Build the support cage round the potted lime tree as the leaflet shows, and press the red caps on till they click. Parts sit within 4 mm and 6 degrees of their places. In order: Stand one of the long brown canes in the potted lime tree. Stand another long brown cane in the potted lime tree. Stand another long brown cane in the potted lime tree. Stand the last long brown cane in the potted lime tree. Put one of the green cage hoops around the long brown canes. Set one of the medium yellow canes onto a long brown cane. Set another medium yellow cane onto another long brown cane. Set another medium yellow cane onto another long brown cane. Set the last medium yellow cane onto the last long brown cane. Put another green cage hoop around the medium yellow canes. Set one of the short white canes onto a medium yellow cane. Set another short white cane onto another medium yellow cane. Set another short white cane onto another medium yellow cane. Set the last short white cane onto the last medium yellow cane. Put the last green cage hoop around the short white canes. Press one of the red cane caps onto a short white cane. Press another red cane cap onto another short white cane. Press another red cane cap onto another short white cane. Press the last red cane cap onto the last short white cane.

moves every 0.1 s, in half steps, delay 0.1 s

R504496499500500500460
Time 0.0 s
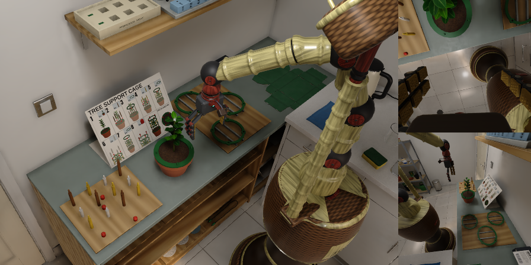C548 R526771494501600500584499554132e618656472

R483498500502494503460
R452502501506486508460
R422506499509476513500
R406508500512470518460
R402508501512466521460
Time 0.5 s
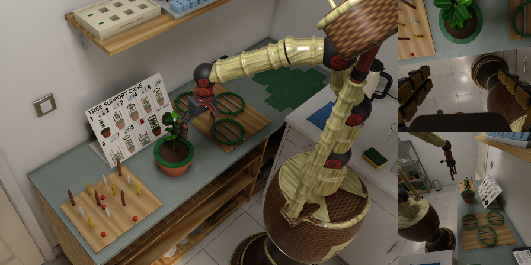C548 R515773494495600504578501563121e613657472

R402506501513466523460
R405506501513466523460
R403506500513466523460
R402508501512466521460
R402506501512466521460
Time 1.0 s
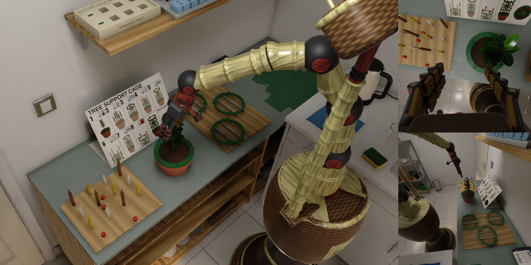C548 R490775494476597510555505583075e601661473

R403506503513466523461
R403506503513466523500
R403508503512468521500
R402506501511472519500
R407506502508476516500
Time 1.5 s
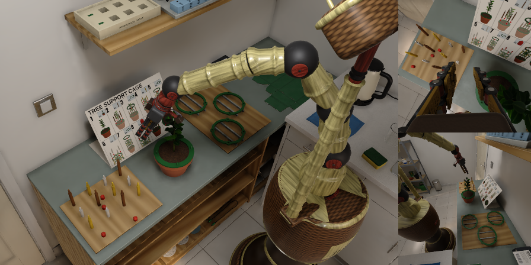C548 R464778495459591510529503596032e589668474

R419504501509482513500
R446502502507488510500
R477498501
hold
hold
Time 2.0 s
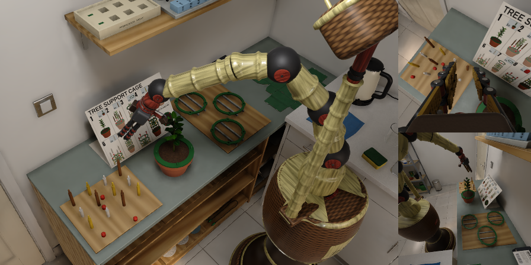C548 R449780496451587509518500598032e578674476

hold
R502498499
hold
R503496498
hold
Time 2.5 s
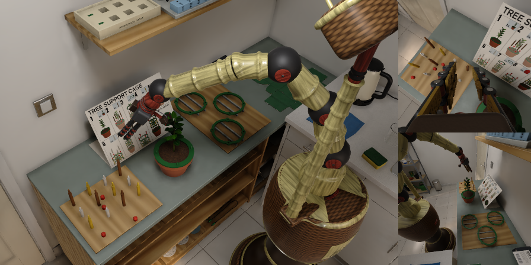C548 R449780496451587509518500598032e578674476

R506494498
hold
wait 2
R503500498
R503510498e487522502
R504526499e487538502
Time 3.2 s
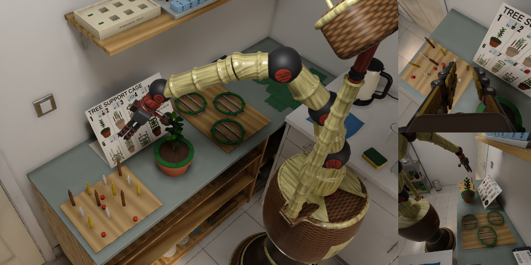C548 R449780495451587509518500598032e578674475

R504542499e487550502
R503548501e485552503
R503542501e487550502
R504536499e489548502
R504534499e489548502
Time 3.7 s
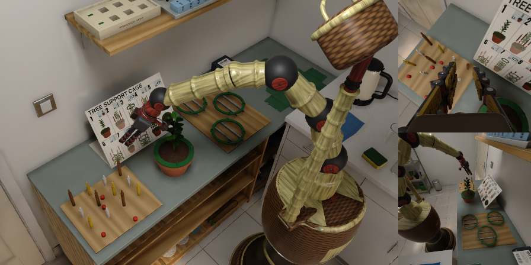C548 R449791495451587509518500598032e578683476

R503534498e488548501
R502534499e487548502
R502532499e489546502
R504536499e489546502
R504534499e489546502
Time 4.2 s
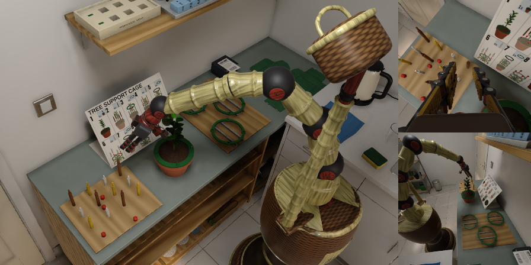C548 R449800495451587509518500598032e578693476

R504532499e489546502
R503532501e489546502
R503528501e491544501
R502518499e493538500
hold
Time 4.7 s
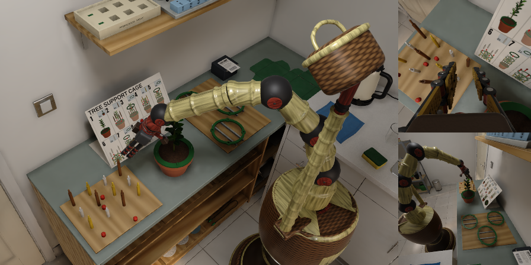C548 R449810495451587509518500598032e578703476

hold
R504494499
hold
hold
R487524506
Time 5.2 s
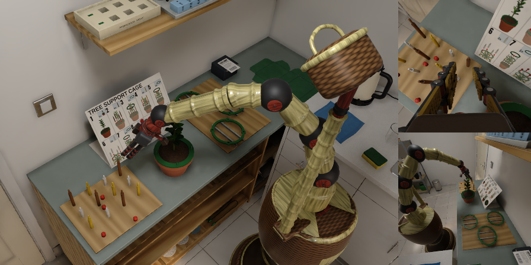C548 R449811495451587509518500598032e578705475

R472552512498502501500
R457580519
R453584520500502500500
R459582518
R469576511
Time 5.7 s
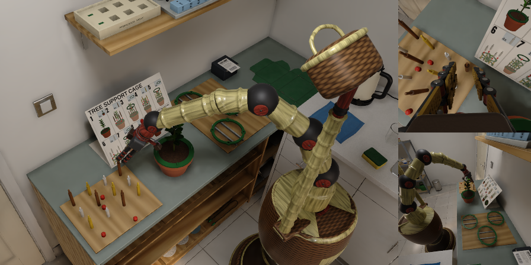C548 R441825499452587509519500598032e568714478

R480564509
R487556506
R491544504
R494534502
R497516499
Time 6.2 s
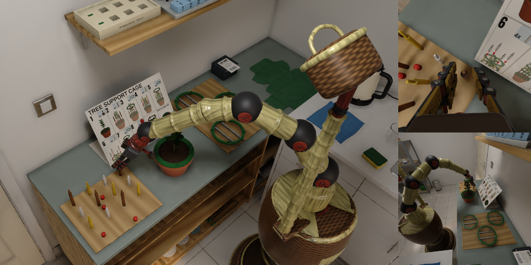C548 R435842501452587509519500598032e558725480

hold
hold
hold
hold
hold
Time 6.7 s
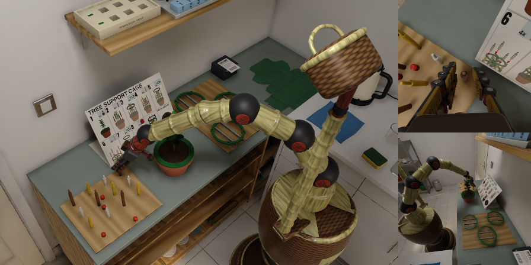C548 R435844501451587509519500598032e557727480

R503496501
hold
R504494499
R504494499
hold
hold
R503496501500500500468
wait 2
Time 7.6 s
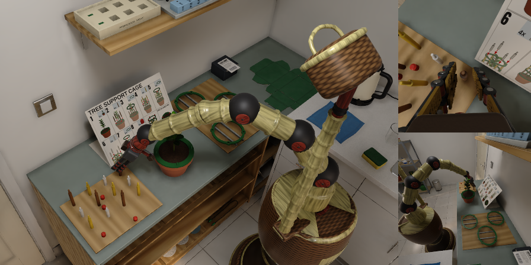C548 R435844501451587509519500598032e557727480

hold
hold
hold
hold
hold
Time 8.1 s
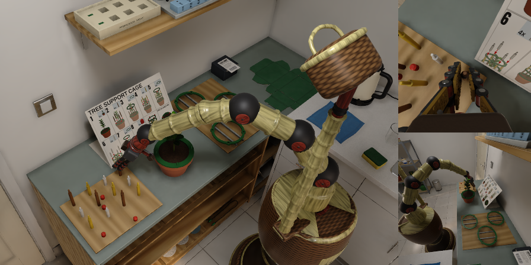C548 R435844501451587509519500598013e557727480

hold
hold
hold
hold
R503474498
R504452499498502501500
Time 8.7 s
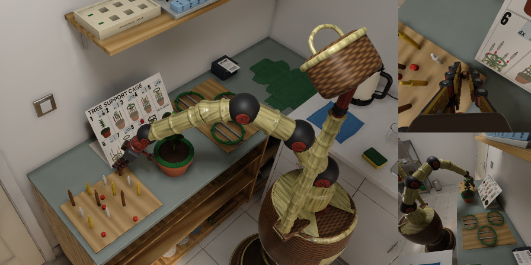C548 R435844501451587509519500598012e557727480

R508436502500506500500
R517440503500512500500
R522448504500520500500
R529456507500530500500
R536462510500536500500
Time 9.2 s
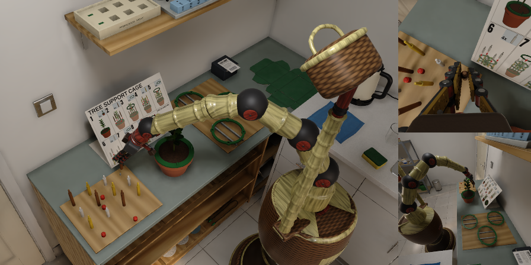C548 R438831502452587514529501596012e562720479

R540464509502538499500
R544468512501538497500
R544466512500540500500
R545470513500540500500
R548472514502540499500
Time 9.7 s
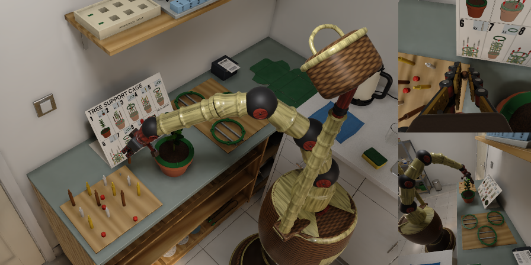C548 R447823505459587529559501581012e569714475

R548472514501540497500
R548472514500540500500
R549474513500540500500
R552476513501538497500
R552474513501536497500
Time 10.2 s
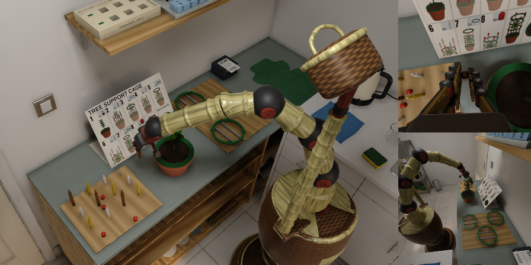C548 R459818509471587541583501556012e573710472

R552472513499532498500
R553474515500528500500
R554472516500524500500
R548478514501518497500
R536480510499514498500
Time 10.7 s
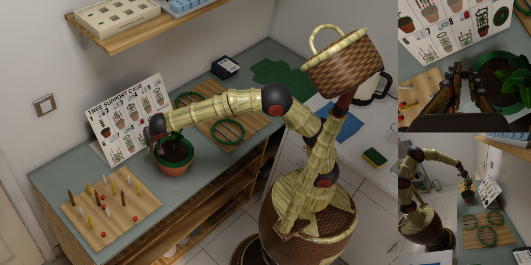C548 R472812512483587547594500534012e579706472

R521488505
hold
hold
hold
R504498499
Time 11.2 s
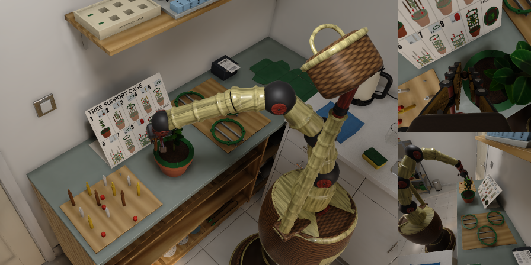C548 R475810513486587547595500530012e581705472

R506502501
R505504504
R504506502
R503508501
R504510499
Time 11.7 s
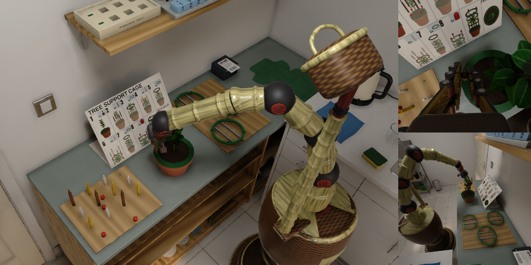C548 R475812514486587547595500530012e581705472

R503508498
R503508498
R502508499501500502500
R503508501
R503508501
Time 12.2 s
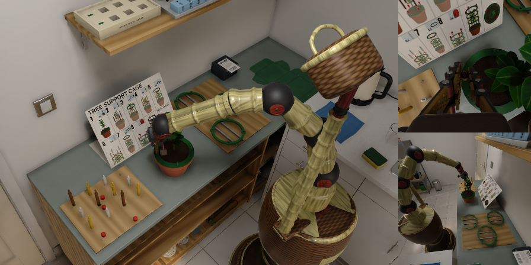C548 R475815514486587547595500530012e579706472

R503508501
R502506499
R502502499
hold
hold
R504500499500500500513
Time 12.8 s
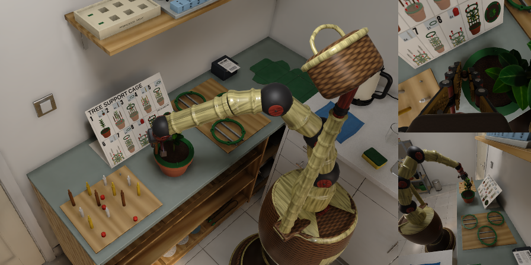C548 R475817514485587548595500530012e579707472

hold
hold
hold
hold
R503496501
hold
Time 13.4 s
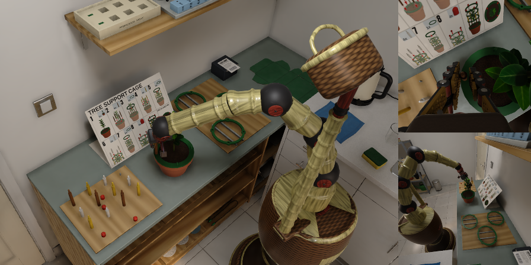C548 R475818514486587548595499530022e578707472

hold
hold
hold
hold
hold
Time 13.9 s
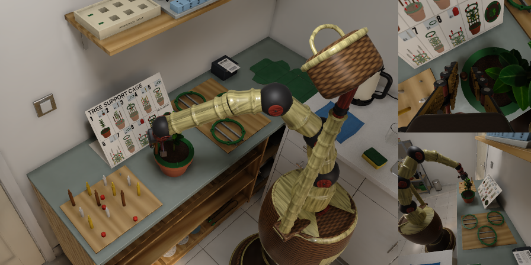C548 R475817514486587548595499530025e579707472

hold
hold
R510482476
R516470453500498500500
R513468441500490500500
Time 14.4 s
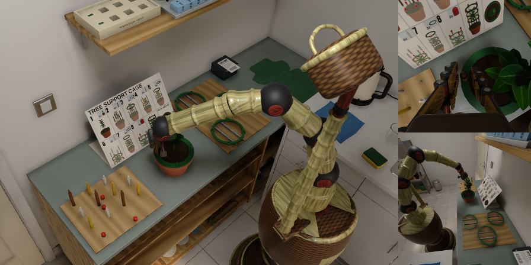C548 R476817513486587547595499530025e579706472

R505480446500480500500
R495492453500470500500
R489496455500464500500
R487500456498460501500
R484500455498460501500
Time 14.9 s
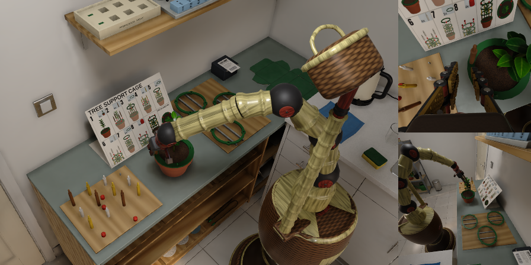C548 R476813499477587544588499547025e585703467

R484504455500460500500
R482506455500460500500
R480508456498458501500
R479508458498458501500
R479506458499460503500
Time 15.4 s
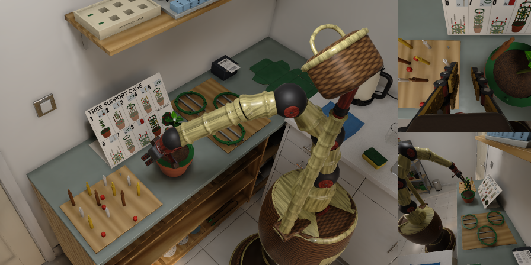C548 R470815488463587533566499575025e588701466

R479508458500460500500
R478508457500460500500
R475510456498460501500
R474510455498460501500
R475512452498460501500
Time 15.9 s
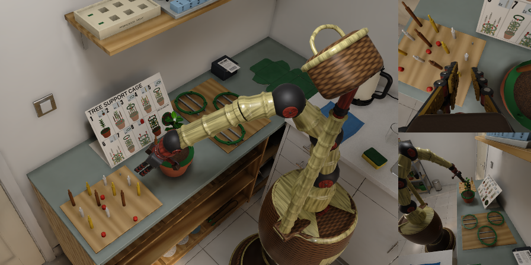C548 R464818478454587518536500593025e586702466

R472512447499464503500
R470514445498468501500
R473514449500472500500
R475510456500478500500
R487504473498488501500
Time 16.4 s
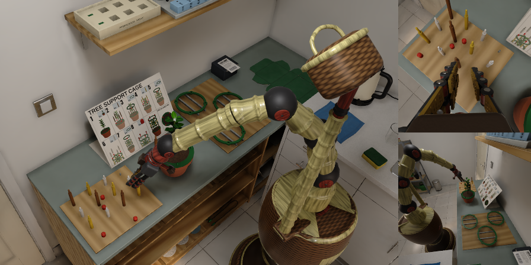C548 R456822465450587504507500600025e580705465

hold
hold
hold
hold
R487522499500498500507
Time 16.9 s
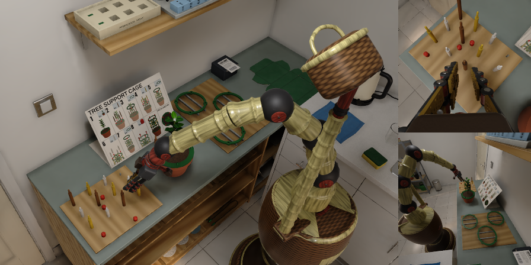C548 R454823462450587500502501600025e578706464

R473546499
R465566502
R465560502501500502500
R476554500
R484546498
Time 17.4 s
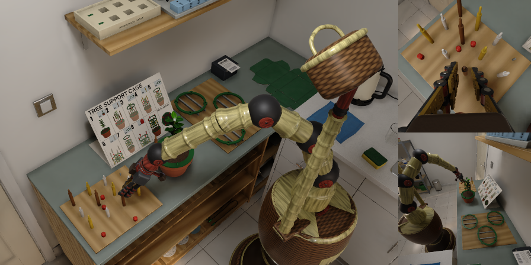C548 R447835462451587500501500600027e569714464

R492536498
R496528501
R498514501
hold
hold
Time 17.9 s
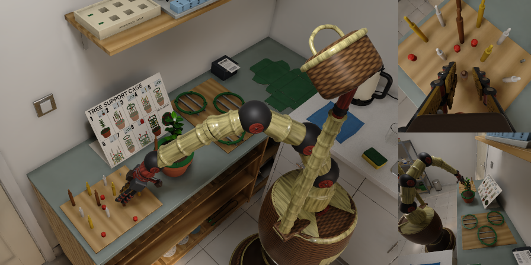C548 R444845462450587500501500600032e563720464

hold
hold
R502496499500500500468
hold
hold
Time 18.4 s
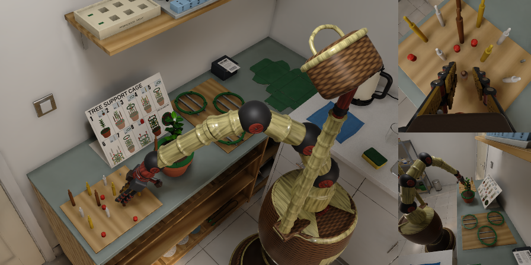C548 R444845462450587500501500600032e563720464

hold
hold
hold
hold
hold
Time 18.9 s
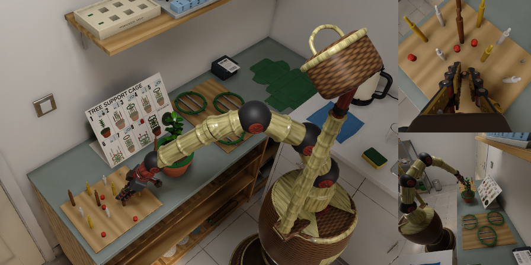C548 R444844462450587500501500600013e563720464

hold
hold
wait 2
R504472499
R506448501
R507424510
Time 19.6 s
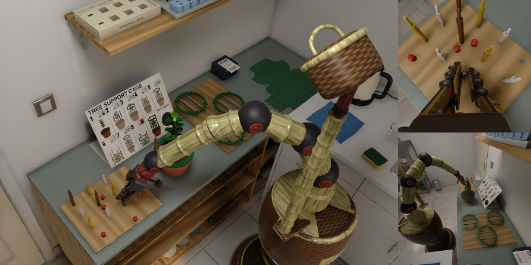C548 R444844462450587500501500600012e564719464

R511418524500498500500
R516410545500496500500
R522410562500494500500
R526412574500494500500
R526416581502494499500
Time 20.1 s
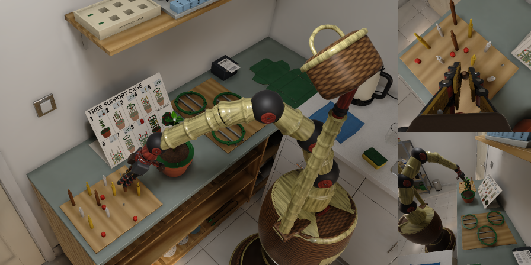C548 R447824470449586499498500600013e573709468

R526420586502494499500
R527424588502492499500
R528430592500492500500
R529434596500494500500
R532444601502494499500
